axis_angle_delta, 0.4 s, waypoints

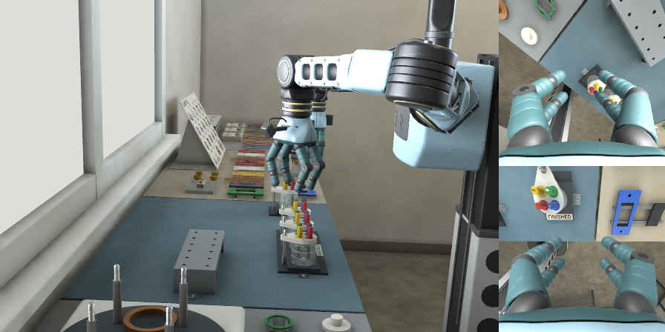R 320 -356 972, 0 0 -100, 9 -100 0, 55, tips 18 -35 131, 19 35 131, -19 36 131, -19 -35 131. L 358 247 1031, 0 0 -100, 76 -65 0, 45, tips 19 31 131, 19 -31 131, -19 -30 131, -19 30 131. Base. Camera 325 1374 1313, 11 -97 -22, -99 -12 3

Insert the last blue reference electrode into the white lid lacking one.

done
